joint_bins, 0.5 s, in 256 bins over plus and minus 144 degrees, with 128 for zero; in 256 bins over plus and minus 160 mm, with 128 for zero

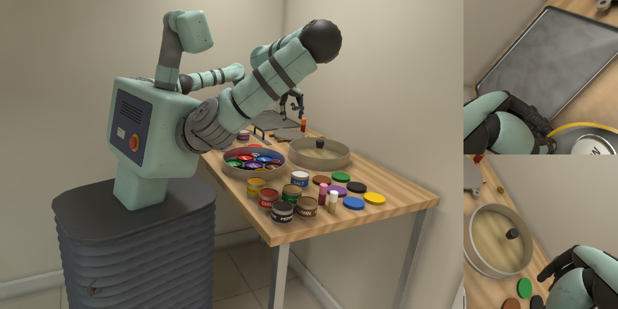R joints 153 71 -110 131 124 -103 126, 442 -180 195, -6 -20 -98, 96 -26 0, 28, tips 12 11 105, 12 67 105, 6 36 62. L joints 86 53 -49 47 106 -97 24, 684 351 35, -33 8 -94, -91 23 34, 0, tips 13 -33 104, 20 -44 104, 6 -45 105. Torso joints 150. Base. Camera -381 -898 503, 58 72 -38, 79 -62 3

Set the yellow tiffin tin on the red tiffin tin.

128 128 128 128 128 128 128 91 128 128 128 128 128 128 128 128 128 131 129 127 132 130 121 133 0 128 128 128 128 128 128 128 128 128 128 128 128 128
